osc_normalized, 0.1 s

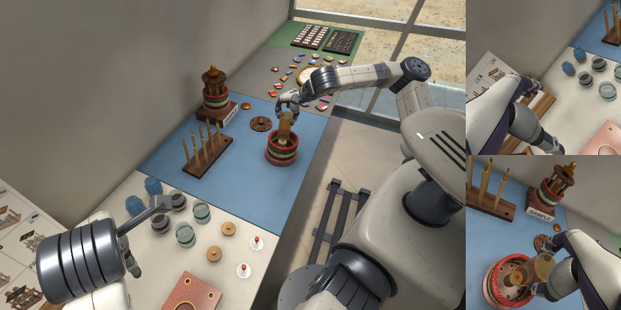R 521 -197 204, 0 0 -100, 100 -7 0, 43, tips 15 16 124, 23 73 125, 6 73 125, -10 43 56, -22 42 50. L 411 470 329, 0 0 -100, -100 0 0, 96, tips 15 12 123, 21 -106 124, 4 -106 125, -13 -107 122, -28 -104 102. Base. Camera 122 426 792, 51 -44 -74, -68 -73 -3

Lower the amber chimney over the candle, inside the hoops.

[-0.003, -0.001, -0.010, -0.007, -0.001, -0.001, 0.41, 0.000, 0.000, 0.000, 0.000, 0.000, 0.000, 0.000, 0.000, 0.000, 0.000, 0.000, 0.000, 0.000, 0.000, 0.000, 0.000, 0.000, 0.000, 0.000, 0.000, 0.000, -1.00, 0.000, 0.000, 0.000, 0.000, 0.000, 0.000, 0.000, 0.000, 0.000, 0.000, 0.000, 0.000, 0.000, 0.000, 0.000, 0.000, 0.000, 0.000]
